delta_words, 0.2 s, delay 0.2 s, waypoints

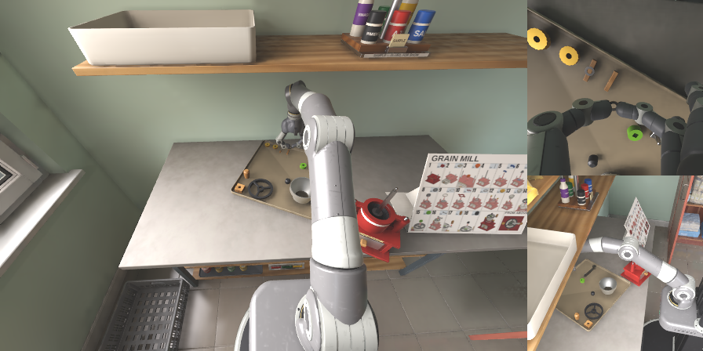R 141 617 767, 2 100 1, 100 -2 8, 5, tips 0 -17 158, 30 106 171, 0 11 160, -30 101 173. Base. Camera 1503, 0 73 68, 100 0 0

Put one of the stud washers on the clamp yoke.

R right 28 up 38 near 82 ccw 9 tipright 1 close 5t500503499i500496503m500496498r500499500 B500500500
